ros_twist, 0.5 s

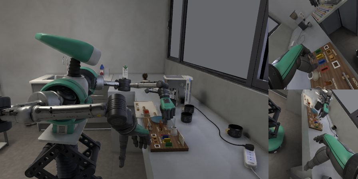R 330 -423 1041, 0 0 -100, 51 86 0, 96, tips 15 -12 123, 21 106 124, 4 106 125, -13 107 122, -28 104 102. L 544 -25 965, 2 -9 -100, -6 99 -9, 8, tips 15 -31 124, 15 -63 126, 6 -44 74, -10 -41 66, -21 -39 59. Base. Camera 306 -933 1395, 6 97 -25, 100 -6 1

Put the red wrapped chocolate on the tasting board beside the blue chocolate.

right_twist: {linear: {x: 0.000, y: 0.000, z: 0.000}, angular: {x: 0.00, y: 0.00, z: 0.00}}
right_gripper: {position: 0.096}
right_thumb: {thumb_x: 0.000, thumb_y: 0.000, thumb_z: 0.000}
right_index: {index_x: 0.000, index_y: 0.000, index_z: 0.000}
right_middle: {middle_x: 0.000, middle_y: 0.000, middle_z: 0.000}
right_ring: {ring_x: 0.000, ring_y: 0.000, ring_z: 0.000}
right_little: {little_x: 0.000, little_y: 0.000, little_z: 0.000}
left_twist: {linear: {x: -0.032, y: 0.221, z: -0.016}, angular: {x: 0.01, y: 0.01, z: -0.02}}
left_gripper: {position: 0.008}
left_thumb: {thumb_x: 0.000, thumb_y: 0.000, thumb_z: 0.000}
left_index: {index_x: 0.000, index_y: 0.000, index_z: 0.000}
left_middle: {middle_x: 0.000, middle_y: 0.000, middle_z: 0.000}
left_ring: {ring_x: 0.000, ring_y: 0.000, ring_z: 0.000}
left_little: {little_x: 0.000, little_y: 0.000, little_z: 0.000}
cmd_vel: {linear: {x: 0.000, y: 0.000}, angular: {z: 0.000}}
